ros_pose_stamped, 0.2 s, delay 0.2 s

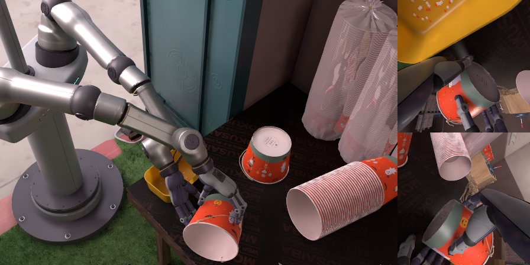R 813 -202 129, 8 -30 -95, 100 1 8, 106, tips 16 -12 135, 28 115 137, 6 116 138, -18 116 134. L 765 -200 95, 95 -29 6, 3 30 95, 26, tips 75 -97 95, 31 -135 126, 6 -144 133, -20 -136 127. Camera 949 -874 1284, -20 61 -76, 93 37 5
right_pose: {position: {x: 0.8127, y: -0.2020, z: 0.1292}, orientation: {x: 0.698, y: 0.698, z: -0.081, w: 0.136}}
right_gripper: {position: 0.1056}
right_thumb: {thumb_x: 0.0165, thumb_y: -0.0120, thumb_z: 0.1354}
right_index: {index_x: 0.0284, index_y: 0.1149, index_z: 0.1373}
right_middle: {middle_x: 0.0055, middle_y: 0.1161, middle_z: 0.1376}
right_ring: {ring_x: -0.0176, ring_y: 0.1157, ring_z: 0.1342}
left_pose: {position: {x: 0.7651, y: -0.1997, z: 0.0951}, orientation: {x: 0.484, y: 0.484, z: 0.342, w: 0.644}}
left_gripper: {position: 0.0264}
left_thumb: {thumb_x: 0.0754, thumb_y: -0.0966, thumb_z: 0.0955}
left_index: {index_x: 0.0307, index_y: -0.1354, index_z: 0.1263}
left_middle: {middle_x: 0.0055, middle_y: -0.1437, middle_z: 0.1331}
left_ring: {ring_x: -0.0196, ring_y: -0.1359, ring_z: 0.1273}

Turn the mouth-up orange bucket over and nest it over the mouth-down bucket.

right_pose: {position: {x: 0.8085, y: -0.2037, z: 0.1244}, orientation: {x: 0.699, y: 0.698, z: -0.080, w: 0.135}}
right_thumb: {thumb_x: 0.0165, thumb_y: -0.0121, thumb_z: 0.1354}
right_index: {index_x: 0.0289, index_y: 0.1148, index_z: 0.1374}
right_middle: {middle_x: 0.0055, middle_y: 0.1162, middle_z: 0.1375}
right_ring: {ring_x: -0.0174, ring_y: 0.1158, ring_z: 0.1342}
left_pose: {position: {x: 0.7680, y: -0.1997, z: 0.0988}, orientation: {x: 0.483, y: 0.484, z: 0.344, w: 0.644}}
left_gripper: {position: 0.0265}
left_thumb: {thumb_x: 0.0756, thumb_y: -0.0966, thumb_z: 0.0955}
left_index: {index_x: 0.0304, index_y: -0.1356, index_z: 0.1262}
left_middle: {middle_x: 0.0055, middle_y: -0.1439, middle_z: 0.1330}
left_ring: {ring_x: -0.0194, ring_y: -0.1356, ring_z: 0.1273}
